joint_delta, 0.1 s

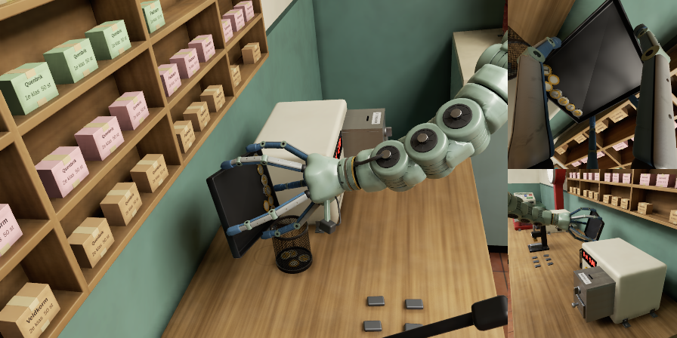R joints -25 26 -9 12 -100 15 137, 828 307 214, 96 -10 -25, 22 -23 95, 168, tips 0 -95 192, 110 -36 186, 51 71 191, -52 72 192, -103 -33 189. Torso joints 238. Camera 520 1064 717, 31 -81 -49, -95 -27 -16

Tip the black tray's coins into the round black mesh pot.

R499500500500502501498485t501539505i493502504m493471503r512481503l500500500
